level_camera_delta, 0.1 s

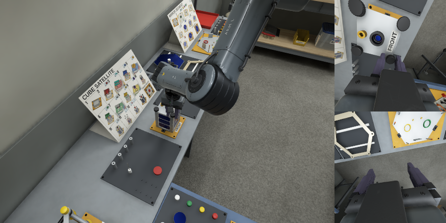R 420 584 1238, 0 100 0, 43 0 90, 94. L 28 712 588, 0 100 0, 94 0 -33, 30. Base. Camera 862, 0 76 65, 100 0 0

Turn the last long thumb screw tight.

R500500500 L501500500500448500500 B500500500
